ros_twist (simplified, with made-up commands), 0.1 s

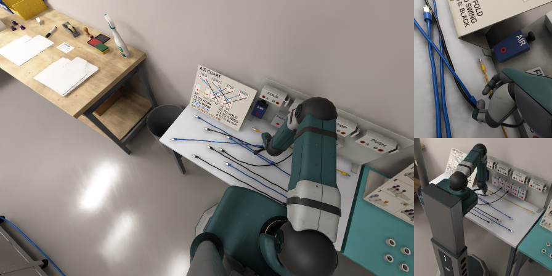R 550 124 869, 11 -19 -98, 87 50 0, 6, tips 18 32 105, 18 63 106, 6 43 71. Base. Camera -6 205 1846, 38 22 -90, 50 -86 0

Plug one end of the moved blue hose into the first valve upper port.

twist: {linear: {x: -0.001, y: -0.003, z: -0.037}, angular: {x: 0.00, y: 0.00, z: 0.00}}
gripper: {position: 0.006}
thumb: {thumb_x: 0.003, thumb_y: -0.019, thumb_z: -0.011}
index: {index_x: 0.000, index_y: 0.000, index_z: 0.000}
middle: {middle_x: 0.000, middle_y: 0.000, middle_z: 0.000}
cmd_vel: {linear: {x: 0.000, y: 0.000}, angular: {z: 0.00}}
